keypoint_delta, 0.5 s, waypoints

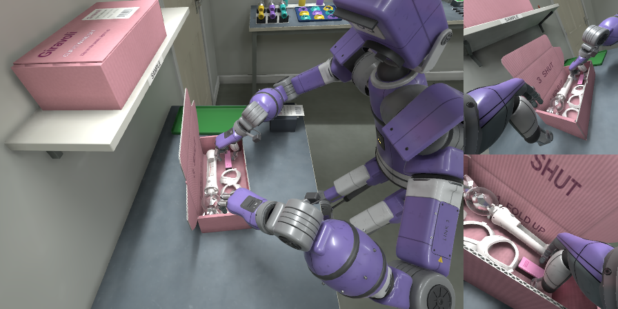R -66 725 663, -4 100 0, -100 -4 -7, 21, tips 15 22 125, 15 72 125, 6 44 73, -10 40 65. L -6 567 330, -15 96 23, 75 26 -61, 60, tips 14 -9 124, 21 -84 125, 4 -84 125, -13 -85 122. Base. Camera 1552, -5 73 68, 100 6 0

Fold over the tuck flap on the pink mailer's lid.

R505398501505500500496500499t500499500i500502500m500500502r500500500 L500500500504501498497498503t500500500i500501500m500501500r500501500 B500500500
